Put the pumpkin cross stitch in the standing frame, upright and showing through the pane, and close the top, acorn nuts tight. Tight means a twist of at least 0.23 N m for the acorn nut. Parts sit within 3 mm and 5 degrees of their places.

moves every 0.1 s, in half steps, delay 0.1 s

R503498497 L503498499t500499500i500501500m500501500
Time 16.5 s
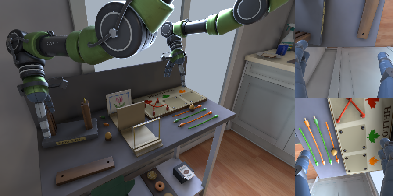C529 R535585452500600500456500590126t500425646i512574647m488574647e590503413 L418585360500600500544500410126t500575645i512426647m488426647e489513342

R496500494500498504500 L500504500500494500500t500491500i500509500m500509500
R484506485498494510500 L494516500499484502500t500488500i500512500m500512500
R467512470497486525500 L489532500499464502500t500489500i500511500m500511500
R449514448494478538500 L492544499497442503500t500489500i500511500m500511500
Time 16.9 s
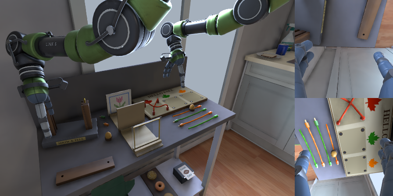C529 R533585450497600499454499589126t500425646i512574647m488574647e590503413 L418586361500600500548500412112t500565646i512436647m488436647e488512343

R440506423492468553500 L501540498493416502500t500489500i500511500m500511500
R438492399491460563500 L517530494489396500500t500489500i500511500m500511500
R448474381492454570500 L529516492486382499500t500489500i500511500m500511500
R456462371491452572500 L539508489482376495500t500489500i500511500m500511500
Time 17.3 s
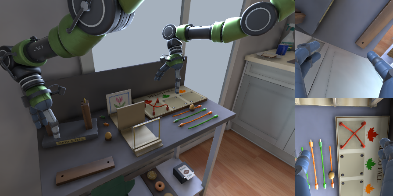C529 R522586438469595491440488579126t500425646i512574647m488574647e595511406 L417593360500600495583497445086t500552646i512449647m488449647e477502345

R463454370493452572500 L543500489482374491500t500489500i500511500m500511500
R465452368493452572500 L543496489481374488500t500489500i500511500m500511500
R466450371493454572500 L543494489480376486500t500489500i500512500m500512500
R465450368493454572500 L544490487481378484500t500488500i500512500m500512500
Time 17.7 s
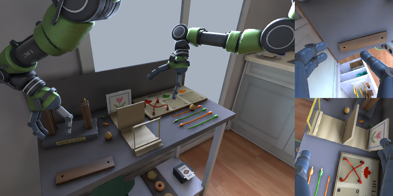C529 R514578415438574475431463562126t500425646i512574647m488574647e607522393 L423595359511599488598491515059t500539646i512462647m488462647e471496342

R467450369493454572500 L546488486481378482500t500488500i500512500m500512500
R468450367495454573500 L550484483482378480500t500495499i500504499m500504499
R468448367495456573500 L550484483485378479500t500483495i500513497m500513497
R467448369496456571500 L550482483485378479500t500496499i500503499m500503499
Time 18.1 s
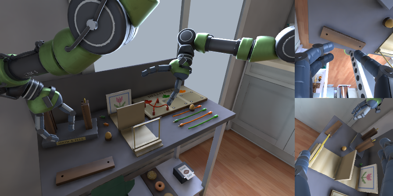C529 R508569393423543453437437546126t500425646i512574647m488574647e614527384 L431593357529595491564488576036t500527645i512474646m488474646e481508333

R469450374497458568500 L549482485485378479500t500486495i500511497m500511497
R470452383497460563500 L549482485485378477500t500503502i500500501m500500501
R476460403497468552500 L550482483485380477500t500495499i500505499m500505499
R483470427497476540500 L550482483485380477500t500507503i500497502m500497502
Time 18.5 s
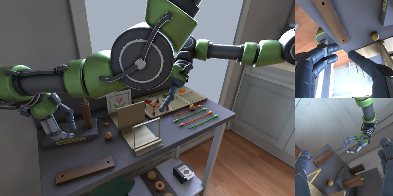C529 R502560370427510433458416534126t500425646i512574647m488574647e614527380 L439590354541590511489493599019t500518644i512481645m488481645e503524323

R492482454499486525500 L549482485487386478500t500505502
R498490478 L546482486489394479500
L537484488491412484500
L527488491494434489500i500499500m500499500
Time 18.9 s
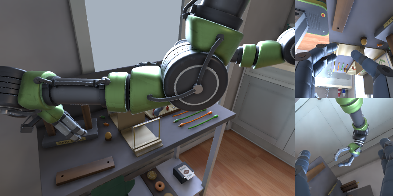C529 R501557364430501428465412532126t500425646i512574647m488574647e613527379 L446588353540587528438503578025t500522645i512479646m488479646e518529321

L517494494497458492500
hold
hold
L503498499
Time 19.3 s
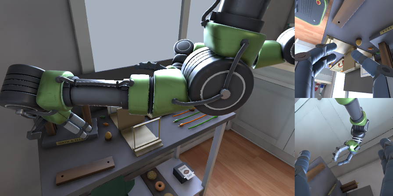C529 R501557364430501428465412532126t500425646i512574647m488574647e613527379 L448587352536586536421508561026t500522646i512479646m488479646e528531320

hold
hold
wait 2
R505498498 L504496500
L505496498
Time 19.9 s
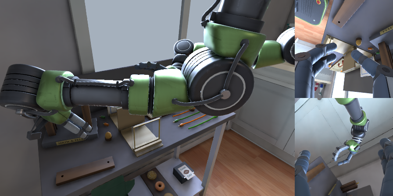C529 R501557364430501428465412532126t500425646i512574647m488574647e613527379 L448587352536586536421508561026t500522646i512479646m488479646e528531320

R505498498
R505498498 L505498498
hold
hold
hold
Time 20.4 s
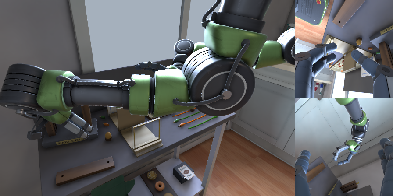C529 R501557364430501428465412532126t500425646i512574647m488574647e614527379 L449586352536586536421508561026t500522646i512479646m488479646e529531320

B500500495
B498498484
B497496467
B495495452
B494494440
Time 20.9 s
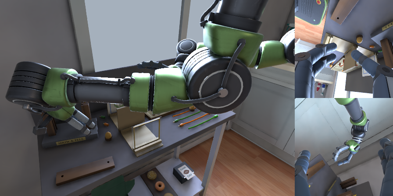C529 R503557368427501432467412534126t500425646i512574647m488574647e617527378 L451587358538586534424508565026t500522646i512479646m488479646e530531323

B493493433
B493493429
B493493429
B494494433
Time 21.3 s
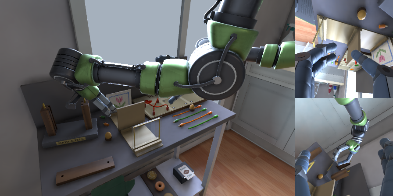C529 R517557384415501447474412539126t500425646i512574647m488574647e630527372 L464586385544586526438508578026t500522646i512479646m488479646e534531335

B495494442
B495496455
B497497470
B499499486
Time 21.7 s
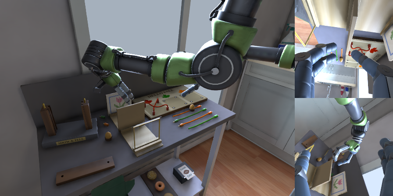C529 R532557397408501462481412543126t500425646i512574647m488574647e641527366 L479586407548586518452508587027t500522646i512479646m488479646e540531345

hold
hold
hold
hold
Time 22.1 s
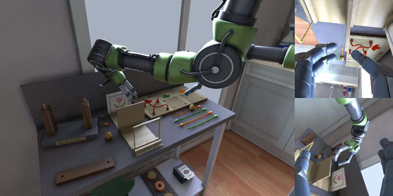C529 R534557398407501464482412544126t500425646i512574647m488574647e642527365 L481586409548586517454508589027t500522646i512479646m488479646e540531347

hold
L501514496
L499532497
L496554499499498502500
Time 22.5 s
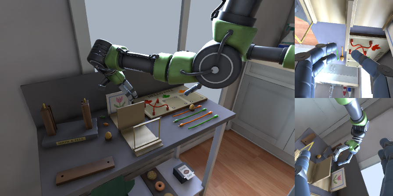C529 R534557398407501464482412544126t500425646i512574647m488574647e642527364 L481587409548586517454508589027t500522646i512479646m488479646e540531347

L496564499t500496500i500504500m500504500
L498562499t500495500i500505500m500505500
L501550498t500495500
L503532497t500495500i500505500m500505500
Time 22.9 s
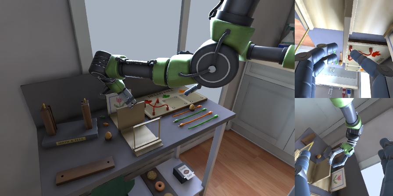C529 R533557398407501464482412544126t500425646i512574647m488574647e642527365 L480597409548586517453508588021t500520646i512481646m488481646e539531348

Lt500495500i500505500m500505500
Lt500495500i500505500m500505500
Lt500495500i500505500m500505500
Lt500495500i500505500m500505500
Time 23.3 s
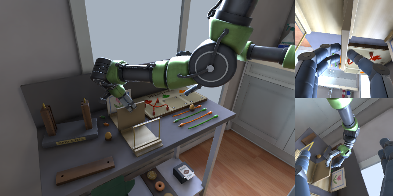C529 R534557398407501464482412544126t500425646i512574647m488574647e642527364 L481601409547586517453508588010t500514646i512487647m488487647e538531348

Lt500499500i500505500m500505500
Lt500493497i500505498m500505498
Lt500480489i500514493m500514493
Lt500469480i500522487m500522487
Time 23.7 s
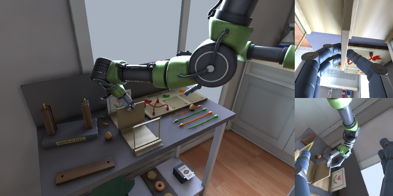C529 R534557398407501464482412544126t500425646i512574647m488574647e642527365 L481601409547586517453508588004t500511646i512490647m488490647e538531348

Lt500468478i500525486m500525486
Lt500469480
hold
Li500525486
hold
L500496500
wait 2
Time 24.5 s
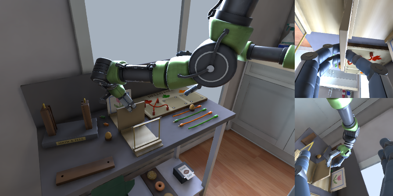C529 R534557398407501464482412544126t500425646i512574647m488574647e642527364 L480601409547586517453508588001t500509644i512491646m488490646e538531348

hold
L501484498
L501468498502502501500
L497450501500508504500
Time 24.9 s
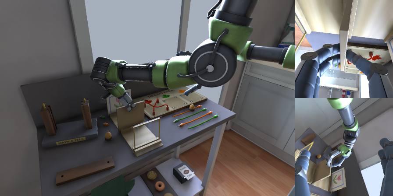C529 R534557398407501464482412544126t500425646i512574647m488574647e642527364 L480600409547586517453508588001t500509644i512491646m488490646e538531348

L490438505499518513500
L466430515498536527500
L440426526496554539500
L411428536492564548500
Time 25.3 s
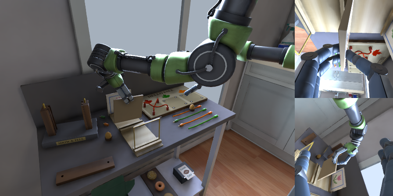C529 R534557398407501464482412544126t500425646i512574647m488574647e642527364 L477590411541591511465505593001t500509644i512491646m488490646e538531348

L394430540490568554500
L383430536489564556500
L381430529486562557500
L381428518483558560500
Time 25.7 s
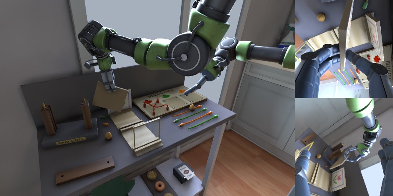C529 R533557398407501464482412544126t500425646i512574647m488574647e642527365 L458579417512599495500505600001t500509644i512491646m488490646e527527356

L383428508481558561500
L384428496475560559500t500471481m500526485
L386434484468564556500
L388444474459568551500
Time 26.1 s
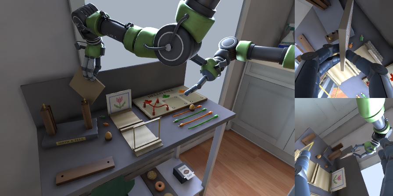C529 R534557398407501464482412544126t500425646i512574647m488574647e642527364 L437568417475596484530523593001t500509644i512491646m488491646e519523363

L389456465452574546500
L395464461446580539500
L403470458440586533500
L417472459435592524500
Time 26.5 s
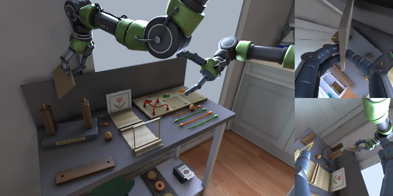C529 R534557398407501464482412544126t500425646i512574647m488574647e642527364 L418561412444580478554556563001t500509644i512491646m488491646e513520366

L430470464431598518500
L449468472429602507500
L466466478426602497500
L488466482424600486500
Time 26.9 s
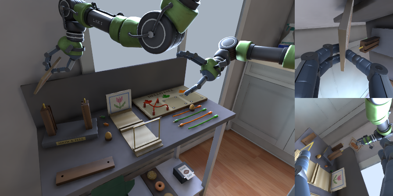C529 R534557398407501464482412544126t500425646i512574647m488574647e642527364 L405555406426566488567574491001t500509644i512491646m488491646e508516369

L506468485423598477500
L527474487422594468500
L544484485422590463500t500471482i500526485
L553498484427584461500
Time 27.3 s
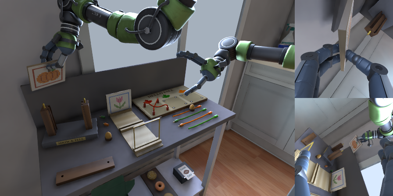C529 R534557398407501464482412544126t500425646i512574647m488574647e642527364 L407551404434575497554545429001t500509644i512491646m488491646e507515371

L553510484437574463500
L540522485452556469500
L527530491468538477500
L513524494484520487500
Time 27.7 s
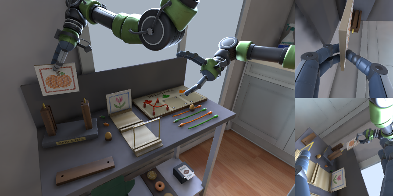C529 R534557398407501464482412544126t500425646i512574647m488574647e642527364 L414554402447584495530513406001t500509644i512491646m488491646e509516372

hold
hold
hold
L503496497499500502500
hold
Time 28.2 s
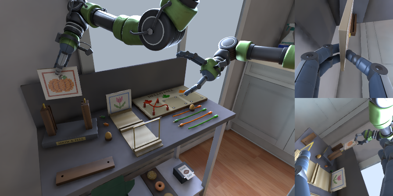C529 R534557398407501464482412544126t500425646i512574647m488574647e642527364 L415556402450586494525508403001t500509644i512491646m488491646e509516372

hold
hold
L503510499502502505500
L503522499503502510500
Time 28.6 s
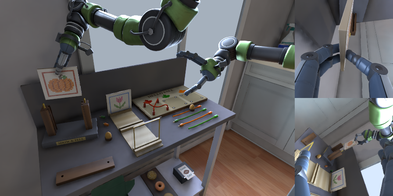C529 R534557398407501464482412544126t500425646i512574647m488574647e642527364 L415556402449586494525507403001t500509644i512491646m488491646e509516372

L504534500505504510500
L504536500503502508500
L504532500
L503524499
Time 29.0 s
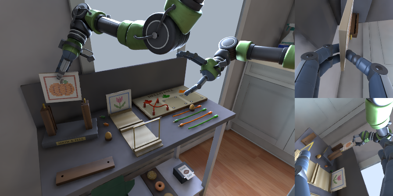C529 R534557398407501464482412544126t500425646i512574647m488574647e642527364 L415562402445583496523510403001t500509644i512491646m488491646e512518370

L505518498
L507514498
L501512498502500494500
L491512495504500491500
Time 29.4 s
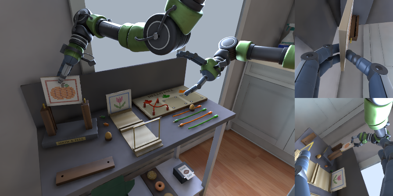C529 R534557398407501464482412544126t500425646i512574647m488574647e642527364 L416565402445583496523511403001t500509644i512491646m488491646e513518370

L490506494504500491500
hold
hold
hold
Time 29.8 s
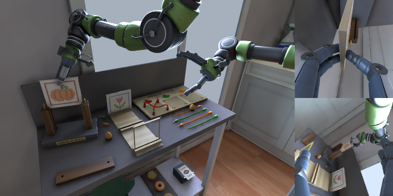C529 R534557398407501464482412544126t500425646i512574647m488574647e642527364 L414567402449586497523511403001t500509644i512491646m488491646e510517371

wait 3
L503498497
hold
Lt500472483i500527484
hold
hold
L503512497
L503530497
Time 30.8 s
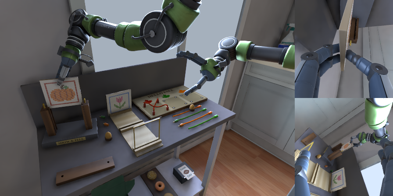C529 R534557398407501464482412544126t500425646i512574647m488574647e642527364 L414567402449586497523511403001t500509644i512491646m488491646e510517370

L503558497
L503578499
L503592499
L503596499
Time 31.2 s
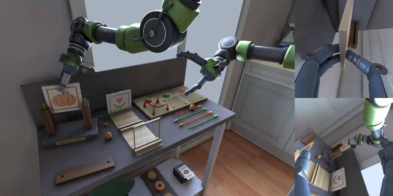C529 R534557398407501464482412544126t500425646i512574647m488574647e642527364 L414575402449586497524511403001t500509644i512491646m488491646e510517371

L503590499
L503580497
L503558497
L503538497t500478488i500521489m500521489
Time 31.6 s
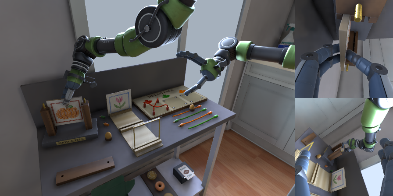C529 R534557398407501464482412544126t500425646i512574647m488574647e642527364 L414591402448586497524511403001t500509644i512491646m488491646e506514373

L503518497t500492497i500507497m500507497
Lt500501500i500499500m500499500
Lt500502500i500498500m500498500
Lt500503500i500497500m500497500
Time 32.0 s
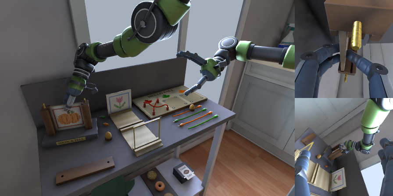C529 R534557398407501464482412544126t500425646i512574647m488574647e642527364 L414596402448586497524511403004t500511645i512490646m488489646e504512375

hold
hold
Lt500502500i500498500m500498500
Li500498500
Lt500502500m500498500
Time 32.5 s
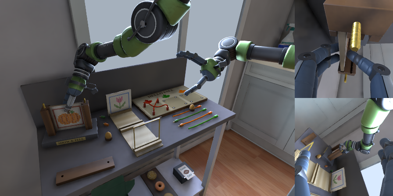C529 R534557398407501464482412544126t500425646i512574647m488574647e642527364 L414596402449586497523511403011t500514645i512486646m488486646e504512375

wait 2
Lt500501500
Lt500501501
hold
R507498503500502500500 L503490499
R519498512500506500500 L503474499
R543498527500512500500 L504456501503494503500
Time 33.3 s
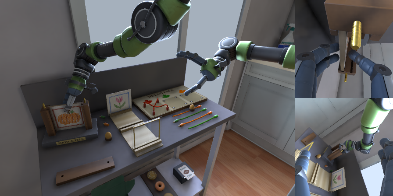C529 R534557399406501465482412544126t500425646i512574647m488574647e643528364 L414595402449586497523511403015t500517646i512485646m488484646e505512374

R568500546500522500500 L509438505510482508500
R588500560500528500500 L517428522521460519500t500503500i500496500m500496500
R598500568500532500500 L533426543533438530500
R589500563501530503500 L548436559545420539500m500497500
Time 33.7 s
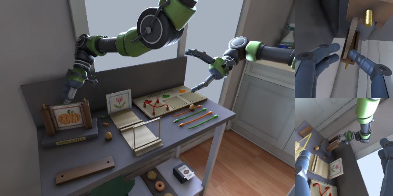C529 R547557409402502479488412546126t500425646i512574647m488574647e651530360 L416585405442581495539523411019t500519646i512482646m488482646e510516373

R571500549501524503500 L567456565552410544500
R546500531 L582482555558408544500
R524498516500508500500 L598510536562408544500
L611524517566408541500
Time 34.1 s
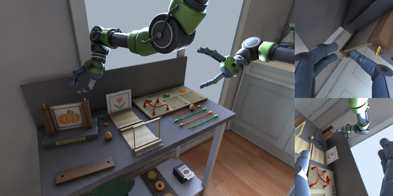C529 R555557416401501489494412547126t500425646i512574647m488574647e655531357 L426579414429569486564555445021t500520646i512481646m488481646e516518374

L623528503568408535500
L633522494566408528500
L637514489564410518500
L641504486561410509500
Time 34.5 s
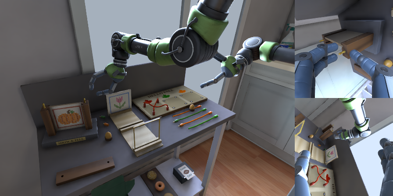C529 R556557416401501490494412547126t500425646i512574647m488574647e655531356 L446584416427562471563578506022t500520646i512481646m488481646e530526366

L641496484559412502500
L642490482556414494500
L641484480554414489500
L640478477551416484500
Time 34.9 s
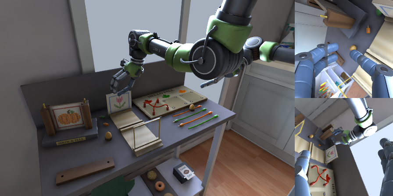C529 R556557416401501490494412547126t500425646i512574647m488574647e655531356 L470584413443573461545567559022t500520646i512481646m488481646e542530356

L640474477551418479500
L640472477551420475500
L638470476550420470500
L632470474546424469500
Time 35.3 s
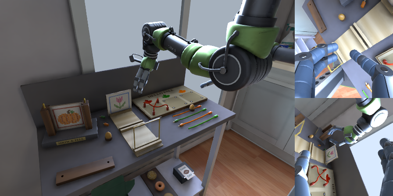C529 R556557416401501490494412547126t500425646i512574647m488574647e655531356 L493580410471589465515540590022t500520646i512481646m488481646e551532343

L623470475545430468500
L603474478537442471500
L577480483528456479500
L549488489518472486500
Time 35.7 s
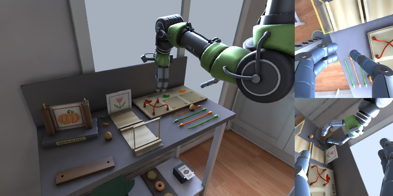C529 R556557416401501490494412547126t500425646i512574647m488574647e655531357 L514576407498598482483517597022t500520646i512481646m488481646e560531328

L526494495509484493500
hold
hold
hold
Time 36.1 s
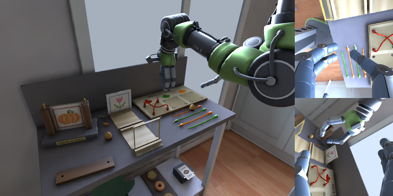C529 R556557416401501490494412547126t500425646i512574647m488574647e655531357 L518575407504599488474512596022t500520646i512481646m488481646e563530322

hold
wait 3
L499500497
hold
hold
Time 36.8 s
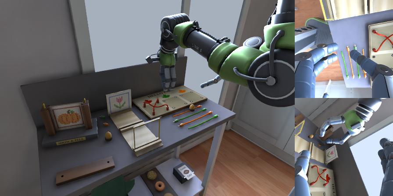C529 R556557416401501490494412547126t500425646i512574647m488574647e655531357 L518575407504599488474512596022t500520646i512481646m488481646e563530322

hold
B500500501
B500500510
B499500527
B499499545
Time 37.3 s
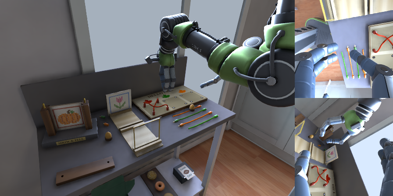C529 R555557416401501489494412547126t500425646i512574647m488574647e654531357 L517575406504599488473512596022t500520646i512481646m488481646e563530322

B498499557
B498498562
B498499560
B499499550
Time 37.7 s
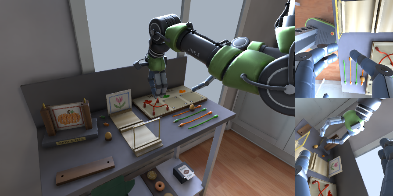C529 R542557406403501474487412545126t500425646i512574647m488574647e649531363 L506575390506599489459512590022t500520646i512481646m488481646e564530314

B499500534
B499499515
hold
hold
